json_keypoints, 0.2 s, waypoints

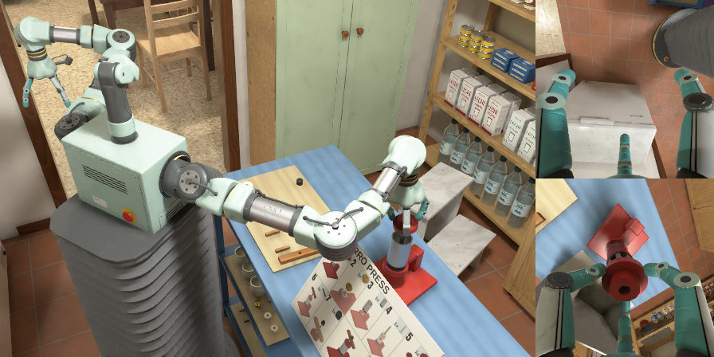R 336 -673 273, 8 -13 -99, -15 -98 11, 60, tips 0 -38 146, 33 19 146, -33 19 146. L 223 561 349, 0 0 -100, 0 -100 0, 142, tips 0 82 147, 71 -41 147, -71 -41 147. Base. Camera -704 -867 1246, 66 40 -64, 51 -86 -1
{"right": {"points": [325.8, -657.7, 391.8, 341.7, -633.8, 268.6, 329.6, -712.3, 277.7], "thumb": [0.0, -38.1, 146.2], "index": [32.8, 19.0, 146.2], "middle": [-32.7, 19.0, 146.1]}, "left": {"points": [222.8, 560.8, 468.8, 222.6, 479.8, 348.7, 222.6, 641.9, 348.9], "thumb": [0.0, 82.0, 146.6], "index": [71.1, -41.1, 146.5], "middle": [-71.1, -41.0, 146.5]}, "base": [0.0, 0.0, 0.000]}

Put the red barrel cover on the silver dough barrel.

{"right": {"points": [320.1, -649.3, 376.7, 339.8, -638.8, 254.4, 329.6, -701.9, 264.5], "thumb": [0.0, -26.1, 143.2], "index": [15.8, 9.9, 141.1], "middle": [-16.7, 11.0, 141.1]}, "left": {"points": [223.0, 561.0, 468.7, 223.0, 479.9, 348.8, 222.8, 642.0, 348.7]}}
